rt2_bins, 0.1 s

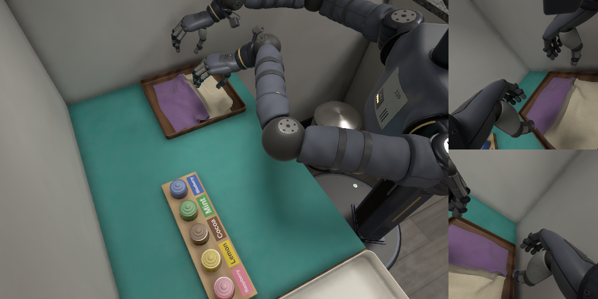R 708 -257 152, 32 13 -94, 87 36 34, 50, tips 15 14 125, 21 79 125, 4 79 126, -13 79 122, -27 81 110. L 612 -105 152, 34 2 -94, -94 -5 -34, 50, tips 15 -14 124, 21 -79 125, 4 -79 125, -12 -80 122, -27 -82 110. Base. Camera 482 622 837, 6 -57 -82, -99 -12 0

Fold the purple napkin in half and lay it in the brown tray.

1 128 128 128 128 128 128 122 128 128 128 128 128 128 128 128 128 128 128 128 128 128 128 128 128 128 128 128 128 121 128 128 128 128 128 128 128 128 128 128 128 128 128 128 128 128 128 128
